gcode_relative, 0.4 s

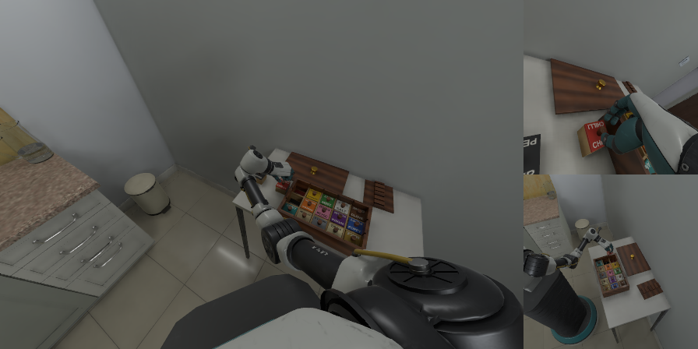R 537 -312 83, -1 -23 -97, -4 -97 23, 22, tips 14 28 124, 24 65 126, 6 65 125, -10 40 66, -21 39 60. Base. Camera 67 -31 699, 63 -23 -74, -35 -94 0

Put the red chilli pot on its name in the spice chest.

G91 G1 X-0.1 Y0.4 Z-5.8 A0.0 B0.1 C0.6 S22.0
